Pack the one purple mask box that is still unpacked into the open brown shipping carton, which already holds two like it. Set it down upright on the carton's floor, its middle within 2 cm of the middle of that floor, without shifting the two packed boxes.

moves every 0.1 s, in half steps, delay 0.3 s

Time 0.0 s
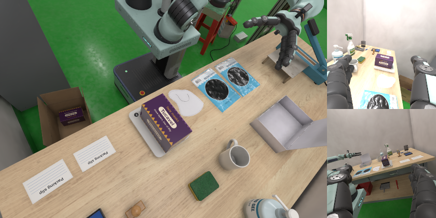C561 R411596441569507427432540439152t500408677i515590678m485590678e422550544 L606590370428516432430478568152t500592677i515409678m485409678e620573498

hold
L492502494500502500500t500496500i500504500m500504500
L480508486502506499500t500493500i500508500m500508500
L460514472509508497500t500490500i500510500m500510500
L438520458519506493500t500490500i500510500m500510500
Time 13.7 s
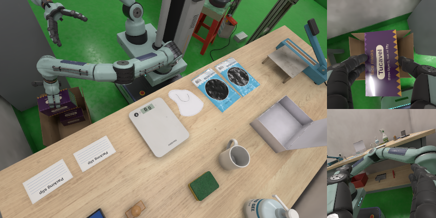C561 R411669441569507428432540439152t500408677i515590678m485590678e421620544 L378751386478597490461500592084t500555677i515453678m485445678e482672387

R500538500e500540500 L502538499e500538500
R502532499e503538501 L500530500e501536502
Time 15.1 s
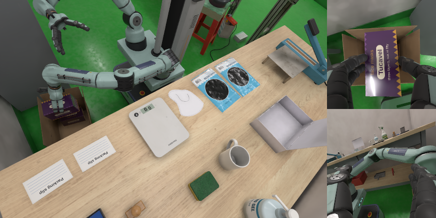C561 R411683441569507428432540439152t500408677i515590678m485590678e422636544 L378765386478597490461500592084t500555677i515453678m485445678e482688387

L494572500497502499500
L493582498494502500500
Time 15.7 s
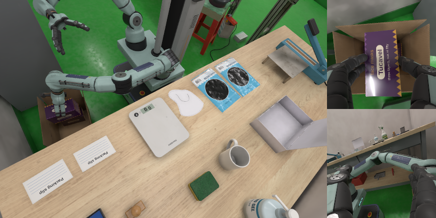C561 R411683441568507427432540439152t500408677i515590678m485590678e422636544 L377781386478597489462502593084t500555677i515453678m485445678e479696387

L496594501494500502500
L496596499494500502500
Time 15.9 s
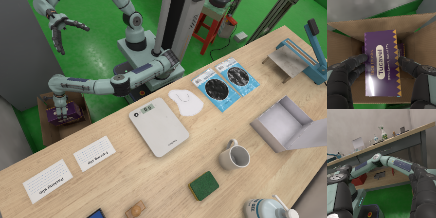C561 R411683441568507427432540439152t500408677i515590678m485590678e422637544 L376792386478597486462504592084t500555677i515453678m485445678e477702387

L498596501
L498594501
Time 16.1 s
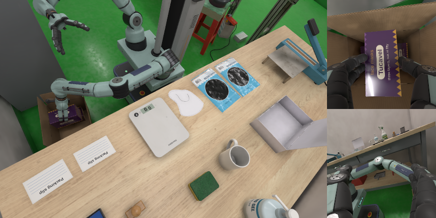C561 R411683441568507427432540439152t500408677i515590678m485590678e422636544 L376802386478596484463506593084t500555677i515453678m485445678e475709388

L500594500
L500594500e492576518
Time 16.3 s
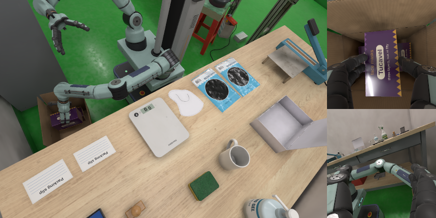C561 R411683441568507427432540439152t500408677i515590678m485590678e422636544 L375815386477596482463508593084t500555677i515453678m485445678e473718390

L500592500e493576522
L500588500
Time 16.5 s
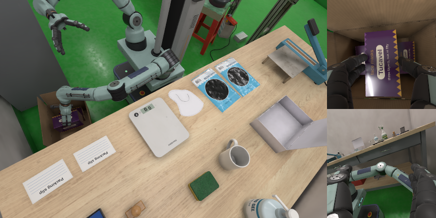C561 R411683441568507427432540439152t500408677i515590678m485590678e422636544 L375823386477596482463508593084t500555677i515453678m485445678e472722391

L500574500
L500562500
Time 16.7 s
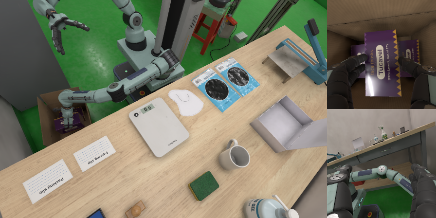C561 R411683441568507427432540439152t500408677i515590678m485590678e422636544 L375834386477596482463508593084t500555677i515453678m485445678e471730393

L500546500
L500536500
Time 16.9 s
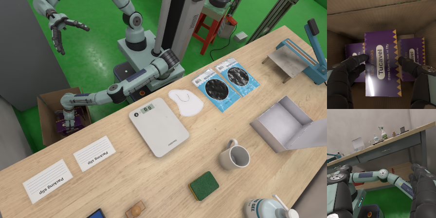C561 R411683441568507427432540439152t500408677i515590678m485590678e422636544 L375846386477596482463508593084t500555677i515453678m485445678e470740398

L500526500
L500520500
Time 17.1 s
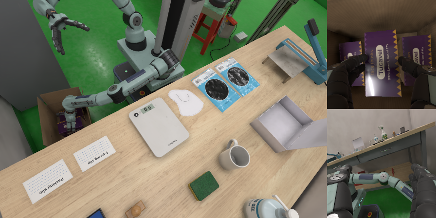C561 R411683441568507427432540439152t500408677i515590678m485590678e422636544 L375851386477596482463508593084t500555677i515453678m485445678e469743400

L500514500
L499508498
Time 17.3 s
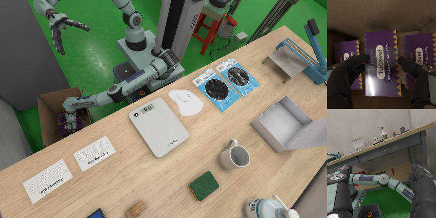C561 R411683441568507427432540439152t500408677i515590678m485590678e422636544 L375855386477596482463508593084t500555677i515453678m485445678e469746402

L500502500
hold
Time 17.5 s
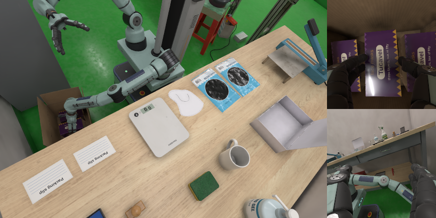C561 R411683441568507427432540439152t500408677i515590678m485590678e422636544 L375857386477596482463508593084t500555677i515453678m485445678e469748403

hold
hold
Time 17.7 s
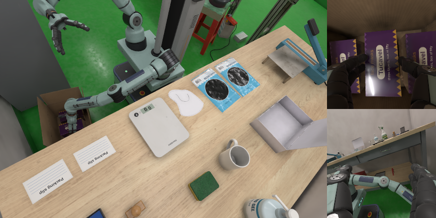C561 R411683441569507428432540439152t500408677i515590678m485590678e422636544 L375858386477596482463508593084t500555677i515453678m485445678e468749404

Li500489500
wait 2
Li500489499
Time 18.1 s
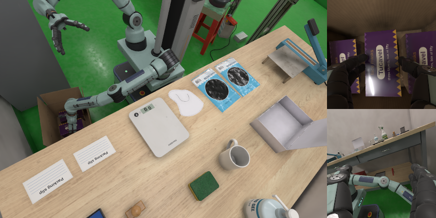C561 R411683441569507428432540439152t500408677i515590678m485590678e422636544 L375859386477596482463508593084t500555677i515453678m485445678e468749404

Li500494500
Li500497500
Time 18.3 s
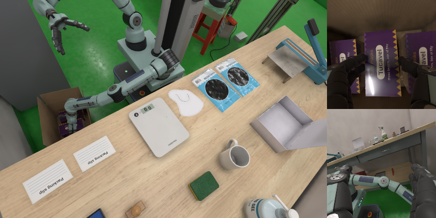C561 R411683441569507428432540439152t500408677i515590678m485590678e422636544 L375859386477596482463508593087t500555677i515447678m485445678e468749404

hold
hold
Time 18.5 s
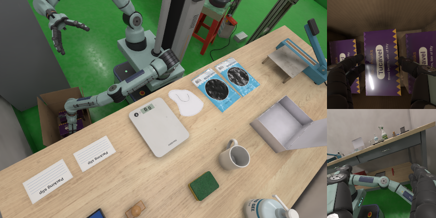C561 R411683441569507428432540439152t500408677i515590678m485590678e422636544 L375859386477596482463508593089t500555677i515442678m485445678e468749404

hold
L503500501
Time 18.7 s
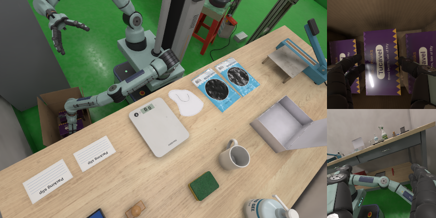C561 R411683441569507428432540439152t500408677i515590678m485590678e422636544 L375859386477596482463508593091t500555677i515438678m485445678e468749404

L503504501
L505508502
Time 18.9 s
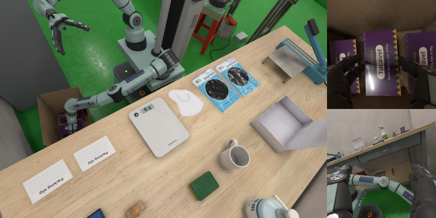C561 R411683441569507428432540439152t500408677i515590678m485590678e422636544 L375859386477596482463508593091t500555677i515438678m485445678e468749404

L508510504
L510510503
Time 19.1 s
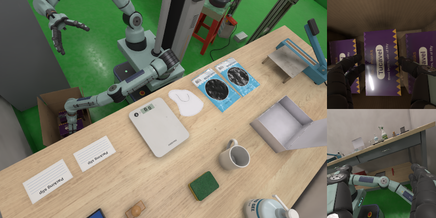C561 R411683441569507428432540439152t500408677i515590678m485590678e422636544 L375859386477596482463508593091t500555677i515438678m485445678e469749404

L510510503
L510508503
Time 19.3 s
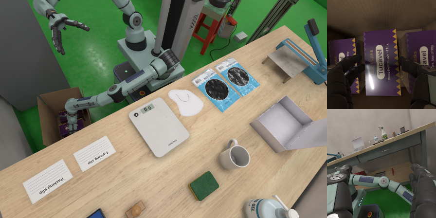C561 R411683441569507428432540439152t500408677i515590678m485590678e422636544 L376860386477596482463508593091t500555677i515438678m485445678e469749404

L511508502
L509506501
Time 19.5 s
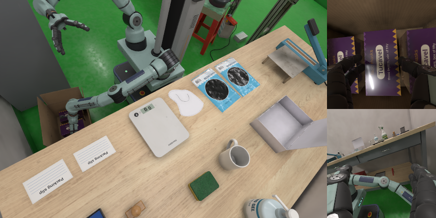C561 R411683441569507428432540439152t500408677i515590678m485590678e422636544 L377861386477596482463508592091t500555677i515438678m485445678e469750403

hold
L502500499
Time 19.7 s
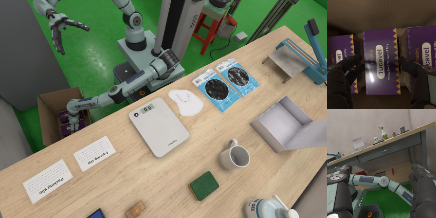C561 R411683441569507428432540439152t500408677i515590678m485590678e422636544 L378862387477596482463508593091t500555677i515438678m485445678e470750403

hold
hold
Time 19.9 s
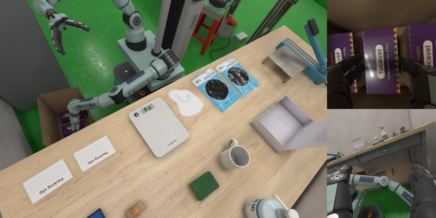C561 R411683441569507428432540439152t500408677i515590678m485590678e422636544 L379863387477596482463508593091t500555677i515438678m485444678e471750402

hold
Lt500493500m500510500
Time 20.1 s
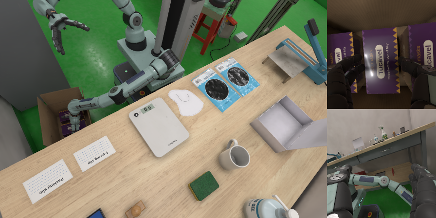C561 R411683441569507428432540439152t500408677i515590678m485590678e422636544 L379863387477596482463508593091t500555677i515438678m485444678e471750402

Lt500501500m500501500
Li500499500m500499500
Lt500501500
Lt500501500i500498500
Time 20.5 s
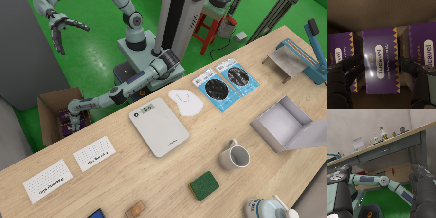C561 R411683441569507428432540439152t500408677i515590678m485590678e422636544 L379863387477596482463508593093t500556677i515438678m485442678e471750401

Li500498500m500501500
Lt500505500i500495500m500497500
Lt500504500i500497500
Lt500503500i500499500m500497500
Li500501500
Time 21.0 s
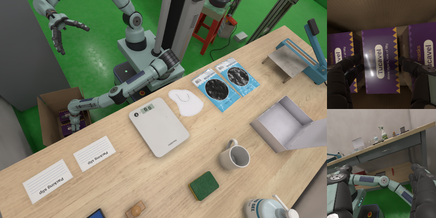C561 R411683441569507428432540439152t500408677i515590678m485590678e422636544 L379863387477596482463508593096t500557677i515437678m485441678e471750402

L500496500i500502500
L500488500i500503500m500501500
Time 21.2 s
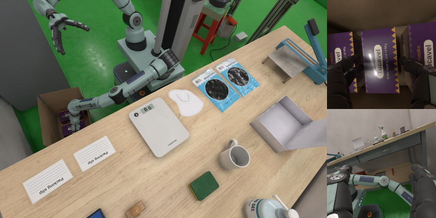C561 R411683441569507428432540439152t500408677i515590678m485590678e422636544 L379863387477596482463508593102t500560677i515434678m485438678e471750402

L500472500
L500452500t500503500i500502500e508466474
L499432498e509452467
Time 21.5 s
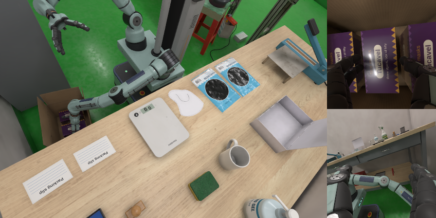C561 R411683441569507428432540439152t500408677i515590678m485590678e422636544 L379863387477596482463508593102t500560677i515435678m485438678e471750402

L499414498i500501500e508438463
L500402500
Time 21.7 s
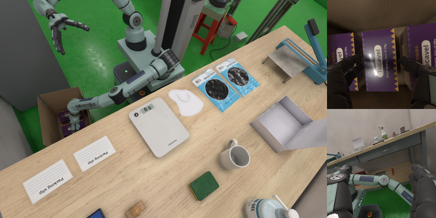C561 R411683441569507428432540439152t500408677i515590678m485590678e422636544 L379860387477596482463508593101t500560677i515437678m485438678e471747400

L500396500
L500396500
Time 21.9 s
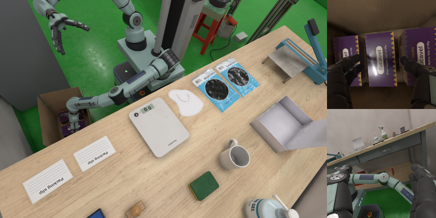C561 R411683441569507428432540439152t500408677i515590678m485590678e422636544 L379853387477596482463509592102t500562677i515437678m485438678e472742396

L500396500
L501396502e511432483
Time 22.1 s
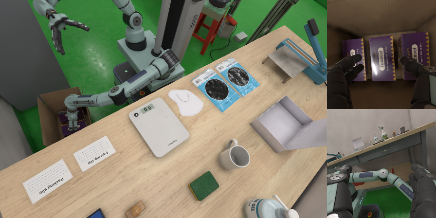C561 R411683441569507428432540439152t500408677i515590678m485590678e422636544 L379843387477595482463509592103t500563677i515438678m485438678e473734392

L499394503e512436487
L500396500
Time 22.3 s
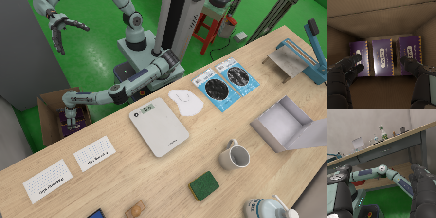C561 R411683441569507428432540439152t500408677i515590678m485590678e422636544 L379832387476595482463509592103t500563677i515438678m485438678e474726389

L500396500
L500398500
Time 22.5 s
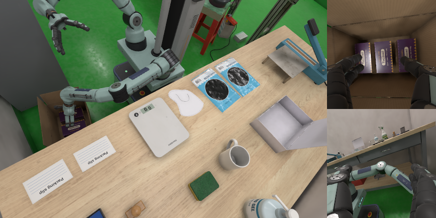C561 R411683441569507428432540439152t500408677i515590678m485590678e422636544 L379818387477595482463508592103t500563677i515438678m485438678e476714387

L500402500
L500418500e507458502
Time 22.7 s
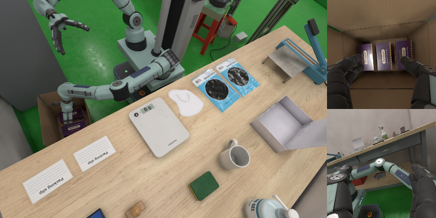C561 R411683441569507428432540439152t500408677i515590678m485590678e422636544 L379806387477595482463508592103t500563677i515438678m485438678e478707386

L498442501
L499470498
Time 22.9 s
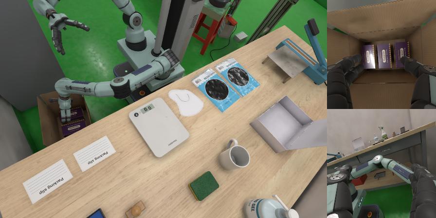C561 R411683441569507428432540439152t500408677i515590678m485590678e422636544 L379798387477595482463508593103t500563677i515438678m485438678e478703386

hold
L500498500
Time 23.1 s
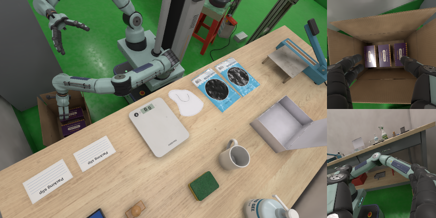C561 R411683441569507428432540439152t500408677i515590678m485590678e422636544 L379787387477596482463508593103t500563677i515438678m485438678e480696386

hold
hold
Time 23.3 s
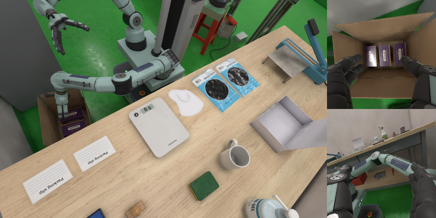C561 R411683441569507428432540439152t500408677i515590678m485590678e422636544 L379785387477596482463508593103t500563677i515438678m485438678e480696386

hold
hold
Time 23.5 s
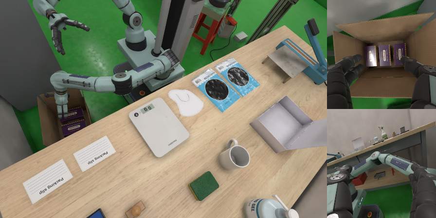C561 R411683441569507428432540439152t500408677i515590678m485590678e422636544 L379785387477596482463508593103t500563677i515438678m485438678e480696386

hold
hold
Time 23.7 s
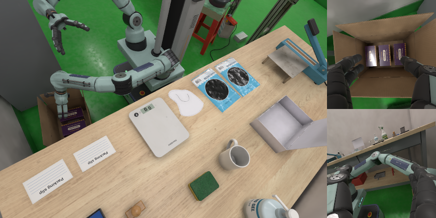C561 R411683441569507428432540439152t500408677i515590678m485590678e422636544 L379784387477596482463508593103t500563677i515438678m485438678e480696386

hold
hold
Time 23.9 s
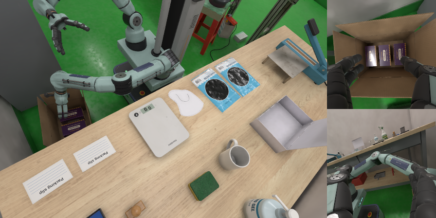C561 R411683441569507428432540439152t500408677i515590678m485590678e422636544 L379784387477596482463508593103t500563677i515438678m485438678e480696386

hold
hold
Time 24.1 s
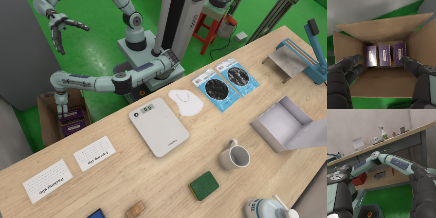C561 R411683441569507428432540439152t500408677i515590678m485590678e422636544 L379784387477596482463508593103t500563677i515438678m485438678e480696386

done
